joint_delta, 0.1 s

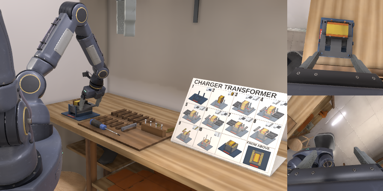R joints -92 14 -98 69 -6 111 -9, 346 -280 481, 0 0 -100, 0 -100 0, 110. L joints 10 29 -42 107 -35 37 110, 281 549 71, -25 34 -90, 81 59 0, 96. Torso joints 525. Base. Camera 260 -889 493, 20 95 -25, 98 -20 3

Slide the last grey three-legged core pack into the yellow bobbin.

R500500500500500500500500 L527496500492501492475490 B500500500
